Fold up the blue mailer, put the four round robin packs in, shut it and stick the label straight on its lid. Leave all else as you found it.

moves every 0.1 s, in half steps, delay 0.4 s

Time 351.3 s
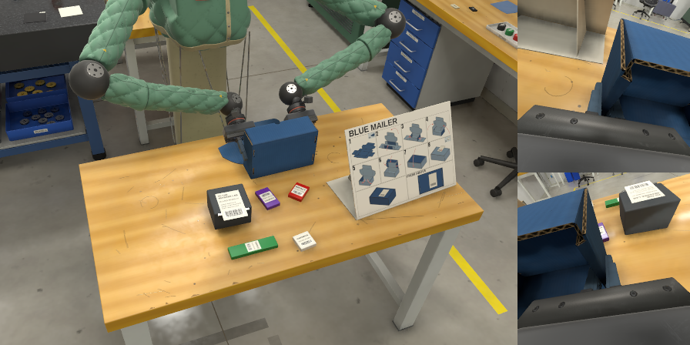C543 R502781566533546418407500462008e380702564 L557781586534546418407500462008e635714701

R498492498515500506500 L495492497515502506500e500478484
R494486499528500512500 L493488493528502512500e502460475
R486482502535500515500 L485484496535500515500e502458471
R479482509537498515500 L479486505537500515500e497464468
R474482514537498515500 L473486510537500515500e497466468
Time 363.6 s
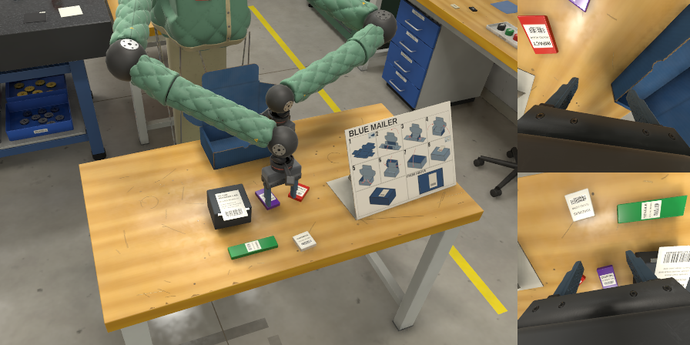C543 R532772504506599489411500454077e416681561 L526769570503599515431491572088e611693651

R526500472 L514500472496536503500
R507496491 L514500470494536503500
L514500470494538503500
L514500472496538503500
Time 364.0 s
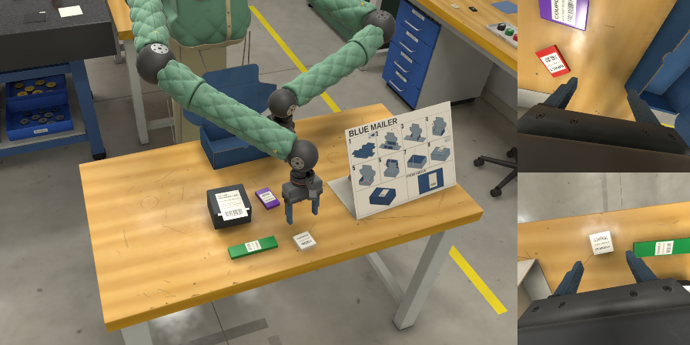C543 R546773489509598483412500453077e434686565 L529770563504599512454491589091e609692649

L518502471497538505500
L520502473497538505500e491504491
L524502472496536503500e491502491
L522500472496536503500e488506490
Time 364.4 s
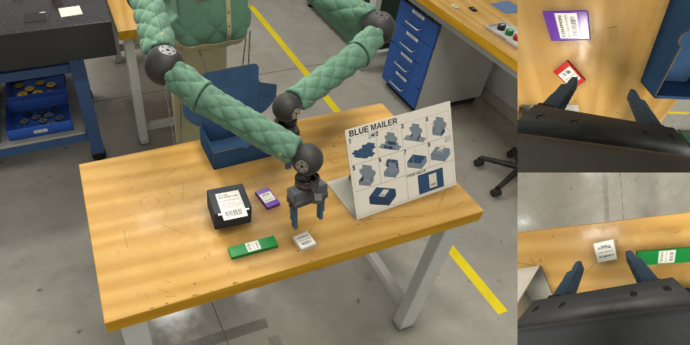C543 R547773488510598481412500453077e436687565 L532771557504600508481493598091e609692649

L522500474496536503500e491510493
L522500474496536503500e491510493
L524500474497538505500e491510493
R498496502 L524500474497538505500
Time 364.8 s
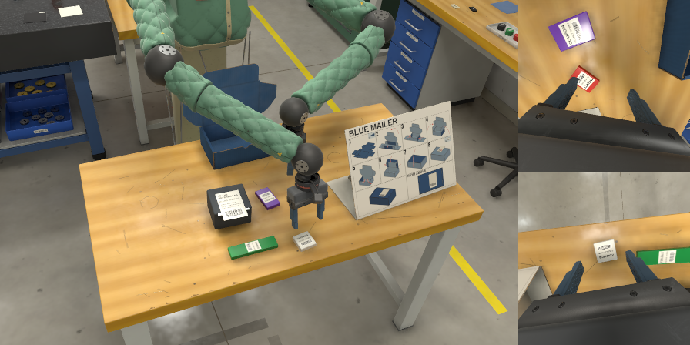C543 R547773488510598481412500453077e436687565 L538772550503600505509495599091e609692649

L521500479496530503500
L514500484496524501500
L509498491498514500500
L502496498498506500500
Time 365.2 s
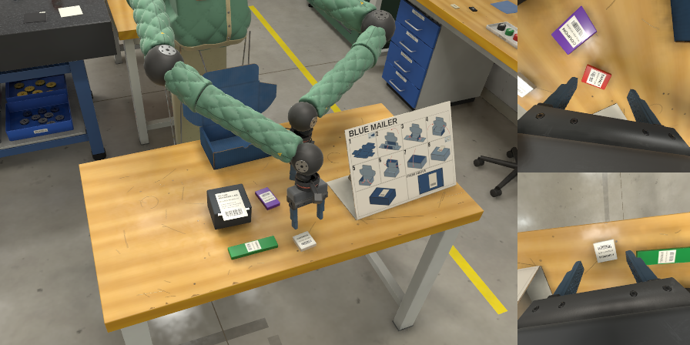C543 R547773488510598481412500453077e436687565 L543773544500600502536498593091e609692649

L498496500
hold
hold
hold
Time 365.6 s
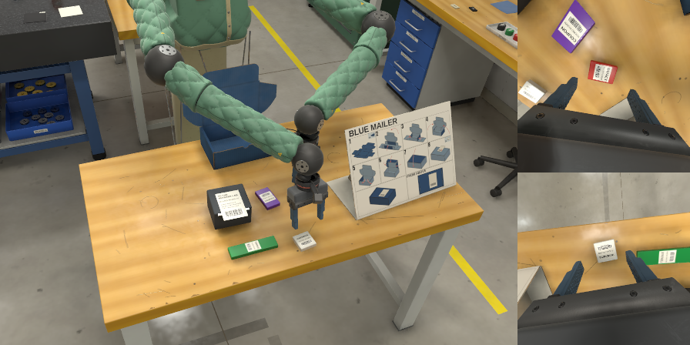C543 R547773488510598481412500453077e436687565 L546773542500600500547500588091e609692649

hold
L496496501
L494494501
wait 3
R496526501 L496528501
